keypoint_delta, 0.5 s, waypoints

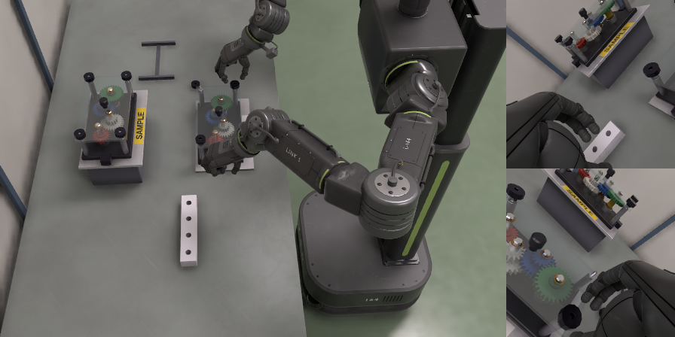R -49 1058 1094, 0 100 0, -99 -1 -12, 32, tips 12 17 104, 20 61 106, 5 61 105, -9 35 48, -18 34 44. L -63 1020 760, 0 100 0, 99 0 -12, 32, tips 13 -17 105, 20 -61 105, 5 -61 105, -9 -34 55, -18 -33 50. Base. Camera 1173, 0 80 60, 100 0 0

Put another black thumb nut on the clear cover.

R454555657506499505498500491t501498500i500503500m500503500r500499507l500499505 L500500502500499499500499499t500500500i500500500m500500500l500500500 B500500500
